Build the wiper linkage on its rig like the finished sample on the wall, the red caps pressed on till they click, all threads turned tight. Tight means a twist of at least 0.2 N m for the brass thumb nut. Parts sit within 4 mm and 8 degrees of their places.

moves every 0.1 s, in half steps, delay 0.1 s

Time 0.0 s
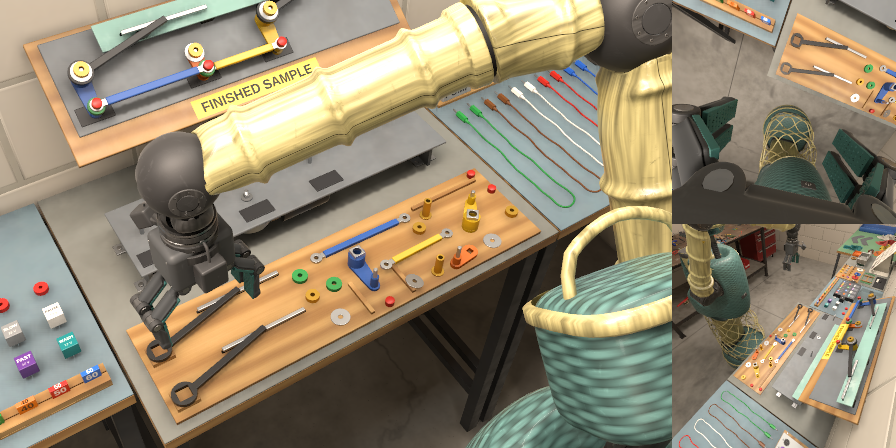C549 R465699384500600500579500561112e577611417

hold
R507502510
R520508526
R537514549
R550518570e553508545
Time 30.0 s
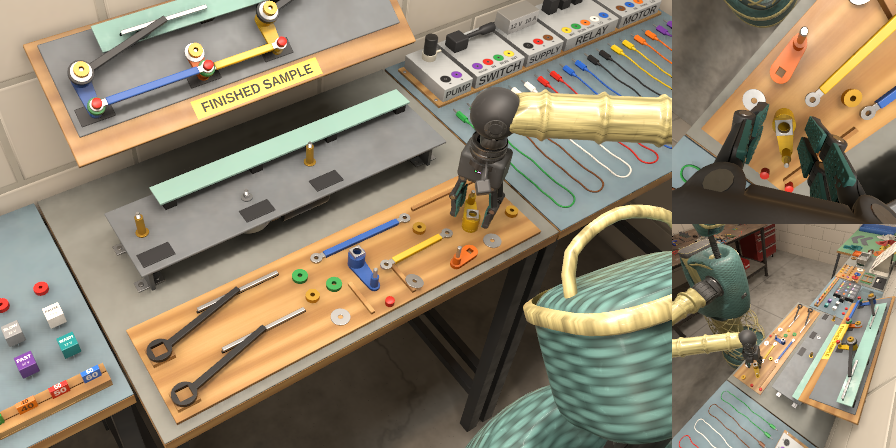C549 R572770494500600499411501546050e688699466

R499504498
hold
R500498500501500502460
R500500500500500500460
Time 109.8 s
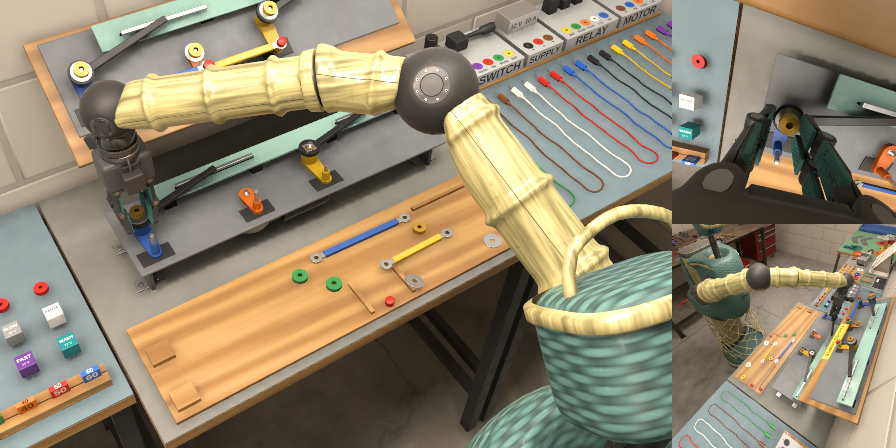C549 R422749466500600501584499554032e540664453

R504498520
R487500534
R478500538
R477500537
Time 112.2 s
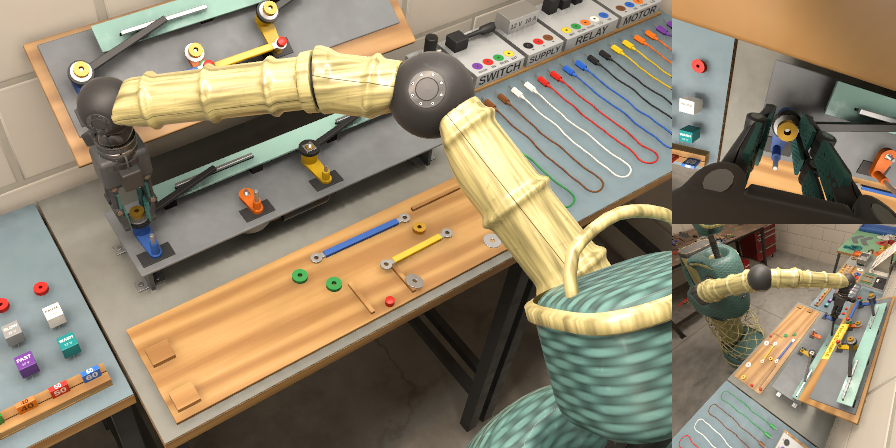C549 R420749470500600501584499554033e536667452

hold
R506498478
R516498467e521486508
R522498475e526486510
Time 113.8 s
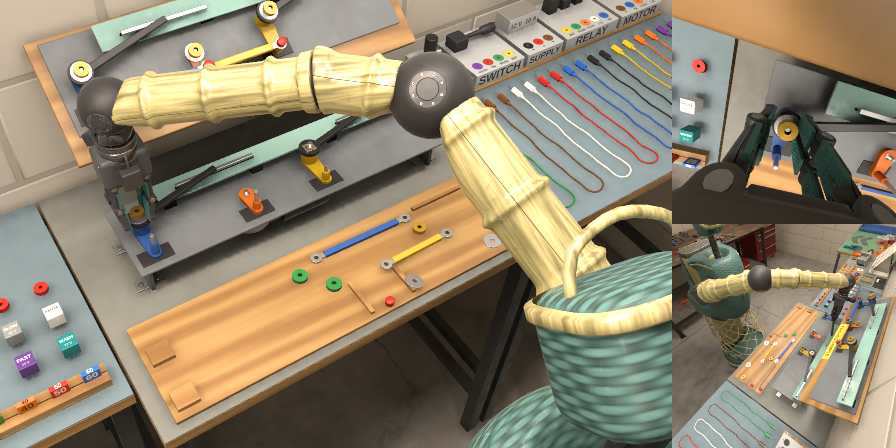C549 R420749469500600501584499554032e537667452

R519498498
R504500520
R489500533
R478500538
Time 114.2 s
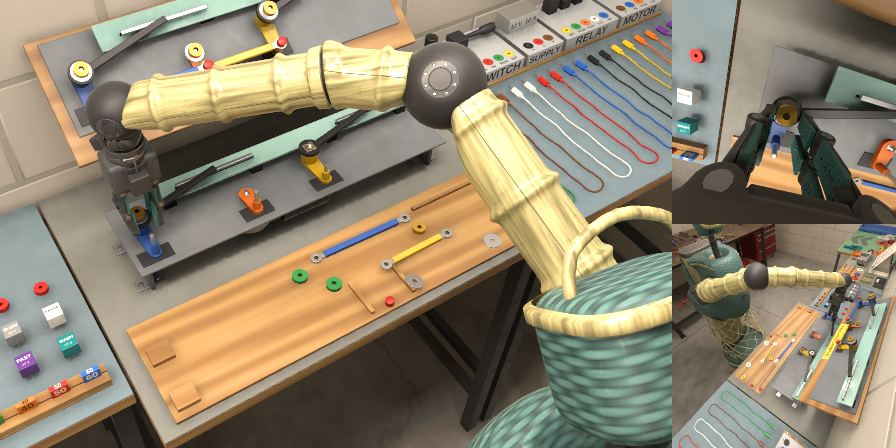C549 R423749468500600500584500554032e540665453

R477500537
R477500517
R479500496e486514493
R495500474
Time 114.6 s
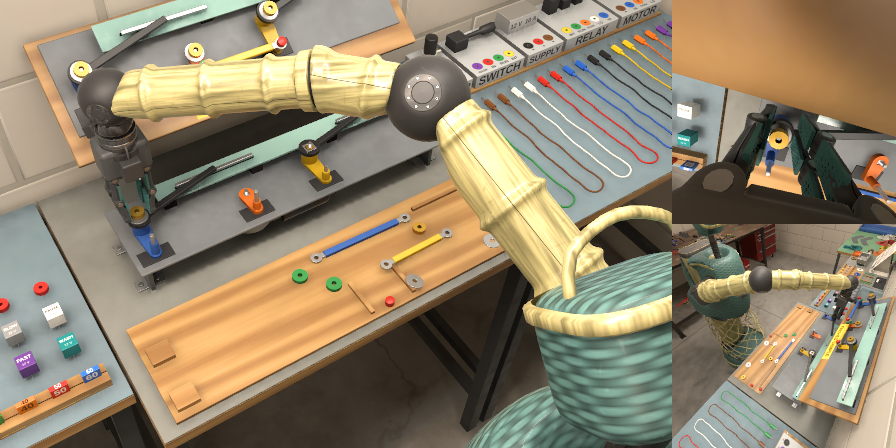C549 R418749474500600500584500554031e534670452

R512500464
R519498454
R523498457
R524498474
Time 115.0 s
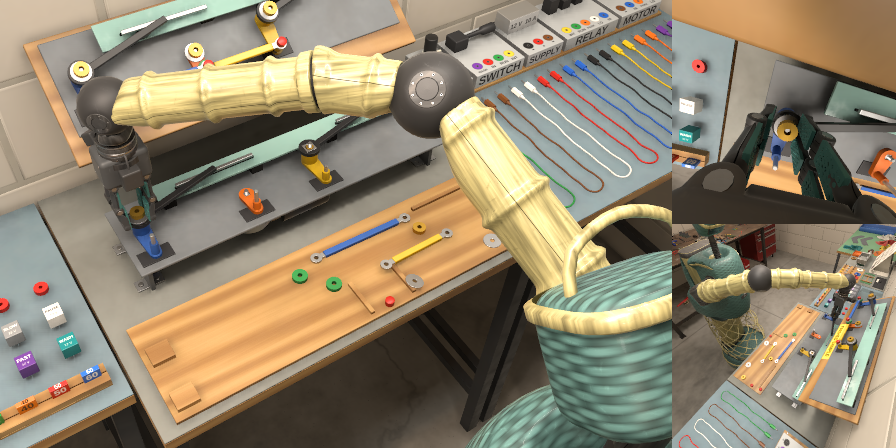C549 R420749469500600501584499554033e537667452

R521498493
R504500520
R488502536e491526509
R478500540
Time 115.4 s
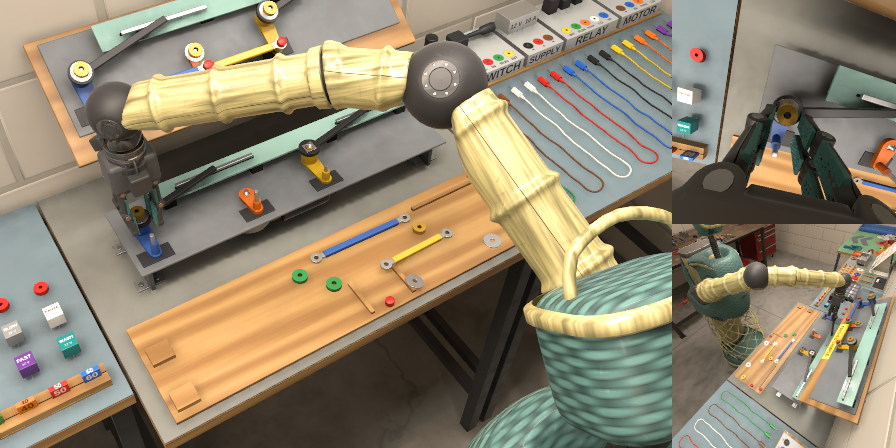C549 R423749467500600501584500554032e540664453

R478500538
R477498517
R479500496
R496502476
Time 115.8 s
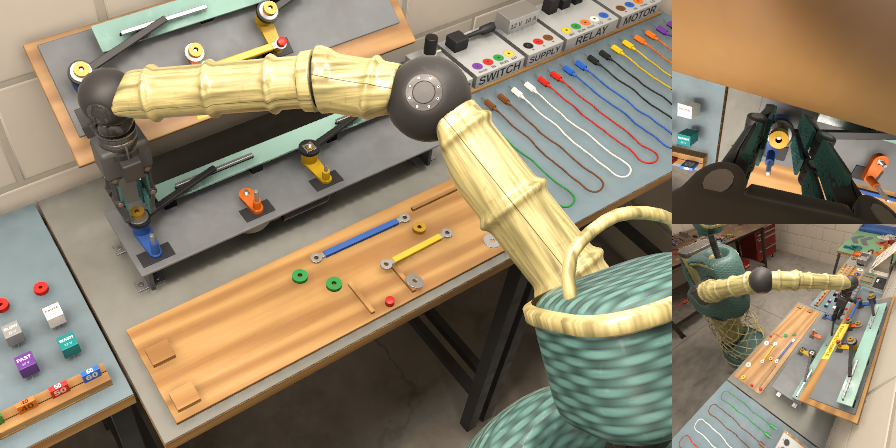C549 R419748474500600500584500554031e535670453

R511500467501494502500
R514498476501462502500e520496515
R510498493500434500500e517514523
R503500503497448499500e509514516
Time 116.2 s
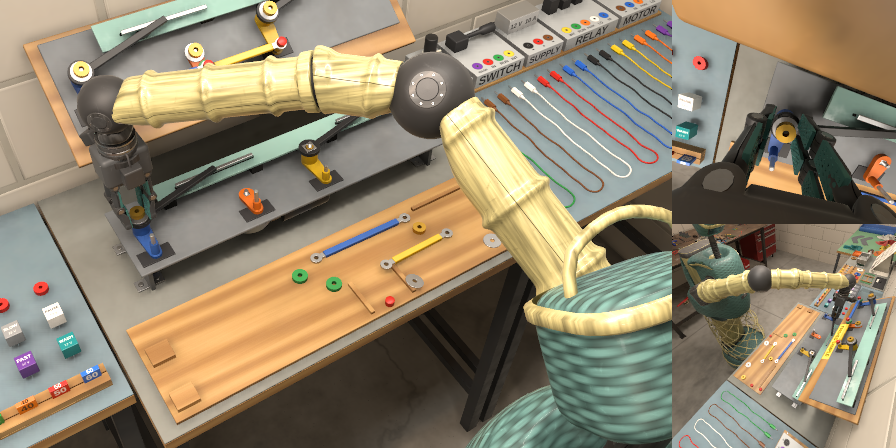C549 R420749470500600501577499564031e537668453

R503502501
hold
hold
hold
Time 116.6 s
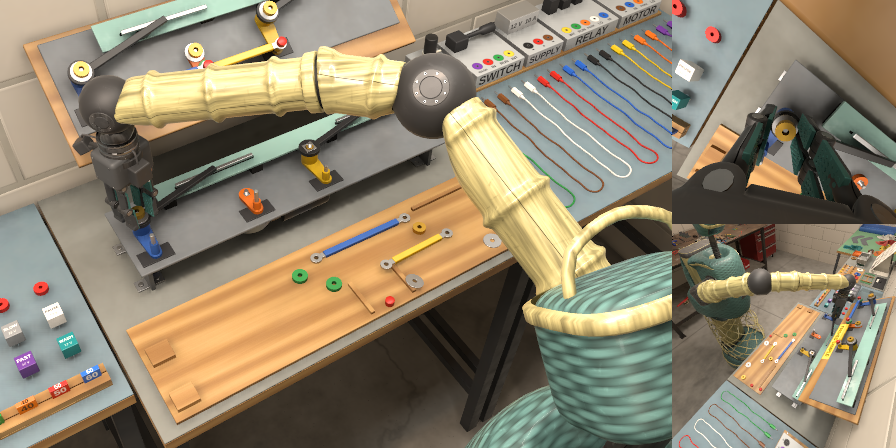C549 R420749470500600500561500580031e538670455

hold
R500498500
hold
R500500500500500500469
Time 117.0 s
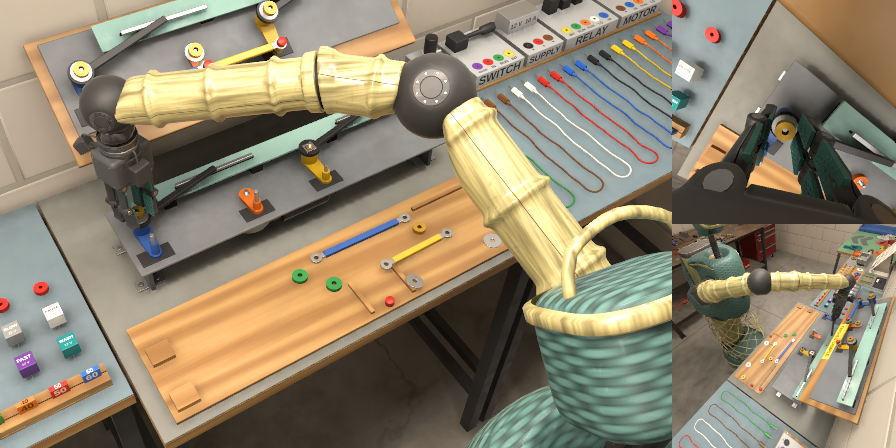C549 R420749470500600500561500579031e538670455

hold
hold
hold
hold
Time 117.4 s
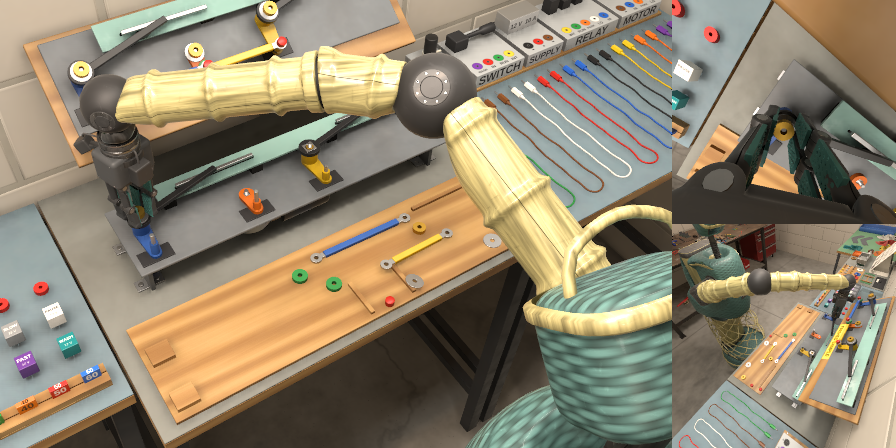C549 R420749471500600500561500579024e538670455

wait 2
R499498498500510500500
R499498498500520500500
R498498496500526500500
R498498496501528502500
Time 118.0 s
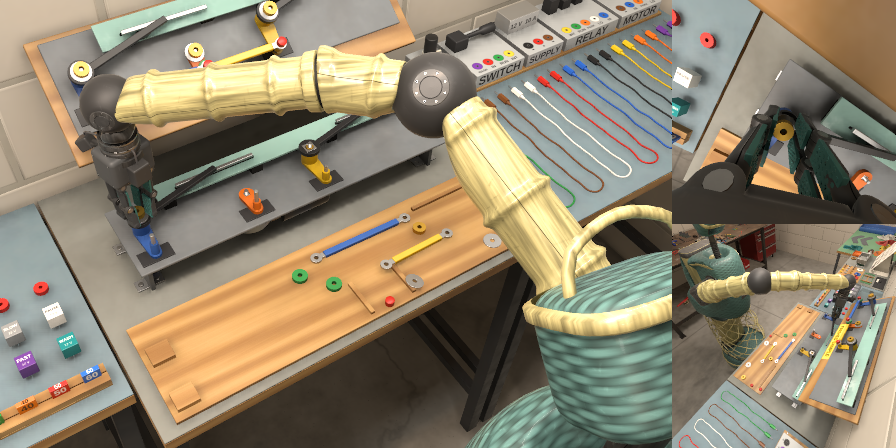C549 R420749471500600500567500574024e538669455

R497498497501526502500
R497498499500524500500e499498498
R497498499500516500500
hold
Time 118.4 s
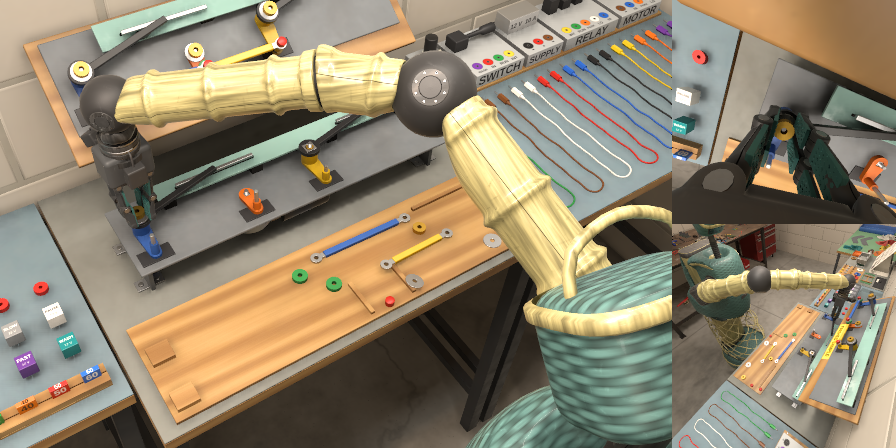C549 R420749470500600500580500560022e538668454

hold
R497498499501512502500
R497498499501520502500
R497498497500524500500
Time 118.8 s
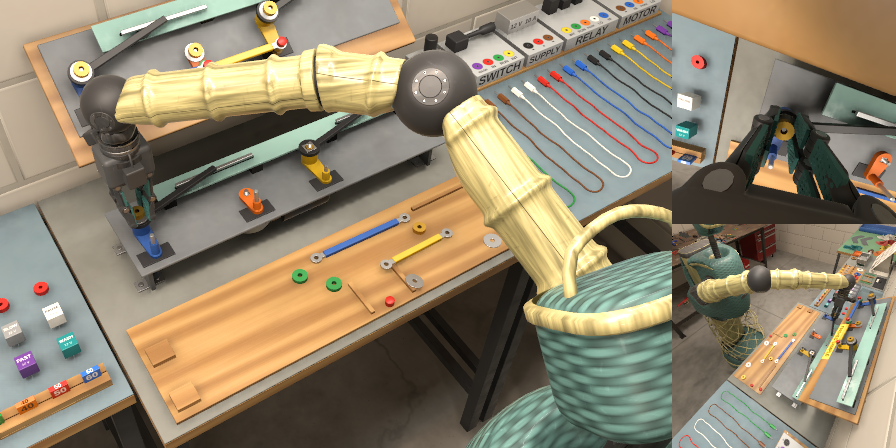C549 R420749470500600500583500556021e538668453

R497498497500524500500
hold
hold
hold
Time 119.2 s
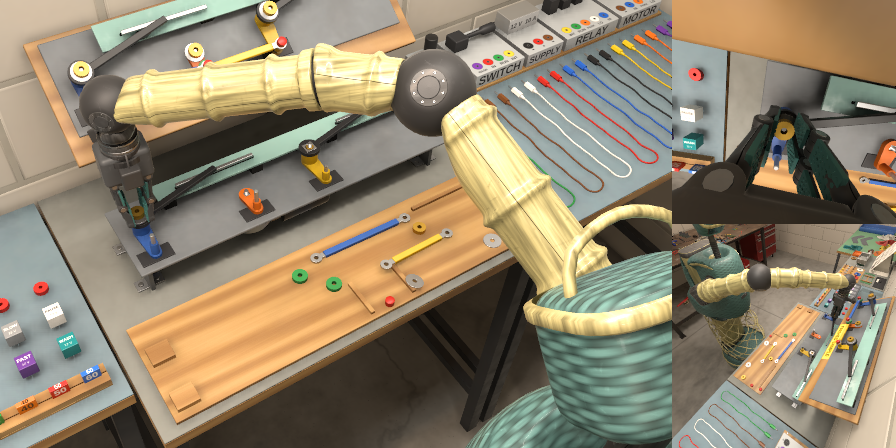C549 R420749470500600500589499546021e537666452

R497498499501514502500
R497498499501522502500
R497498499500516500500
hold
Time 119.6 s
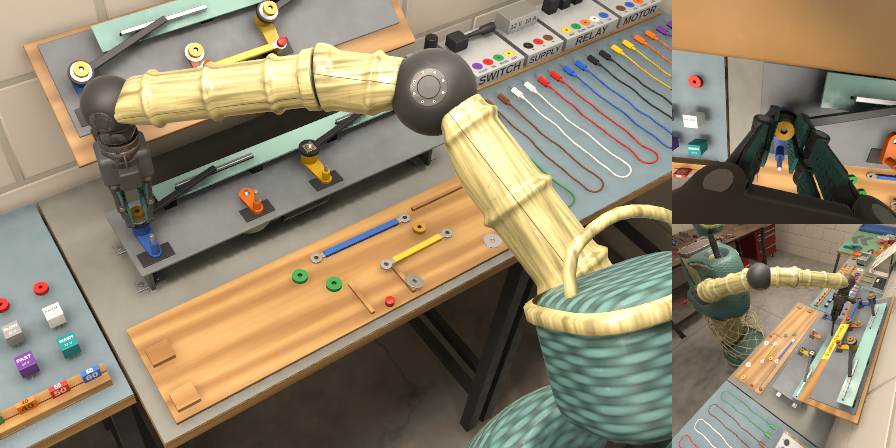C549 R420749470500600501593500538021e537666451

hold
R500500500500500500500
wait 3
R499500498500500500513
hold
hold
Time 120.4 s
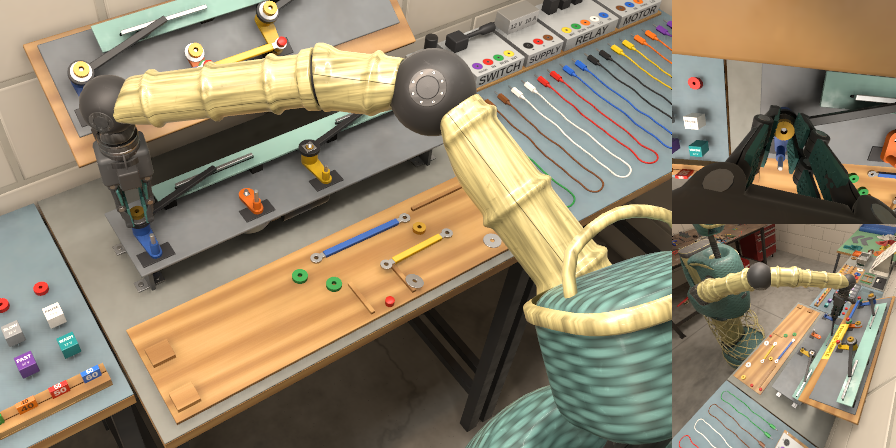C549 R420749470500600500593499537028e537665451

hold
hold
hold
R500480500500502500500
R504462500501504502505
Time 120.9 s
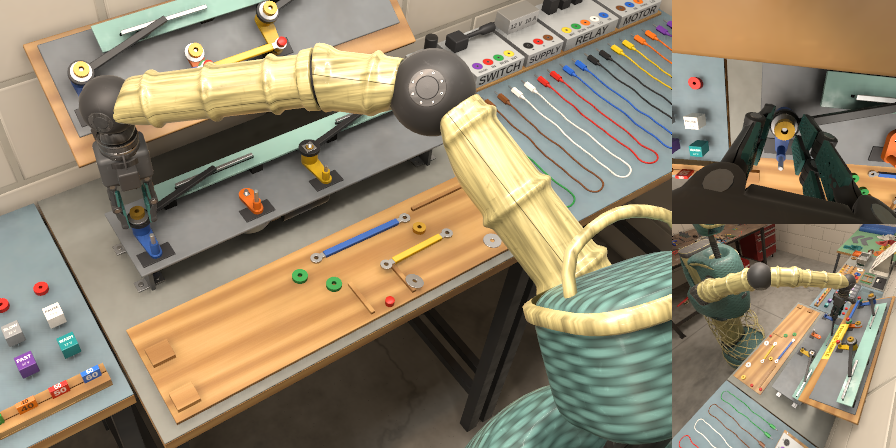C549 R420749470501600500593499537035e537665451

R527460501501502502500
R555468506
R584480511503500501500e583452529
R602488514505500502500e600450532
